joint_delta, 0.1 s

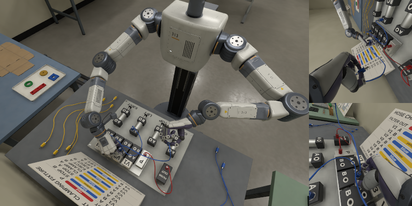R joints 64 23 -74 54 104 -53 -30, 650 -63 62, -25 25 -94, 64 77 3, 19, tips 15 24 124, 15 71 125, 6 43 70, -10 41 62, -22 39 56. L joints 72 62 -81 124 34 -36 -17, 576 161 254, 83 12 -55, -14 99 0, 3, tips 18 -33 106, 18 -57 108, 7 -46 63, -10 -44 56, -22 -42 51. Torso joints 764. Base. Camera 814 210 897, -51 -26 -82, -50 87 3

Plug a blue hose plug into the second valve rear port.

R506497505486504489492503t500498500i500501500m500500502r500500502l500500502 L446504513501409516533497t500495496i502510494m500500500r500500500l500500500 B500500500
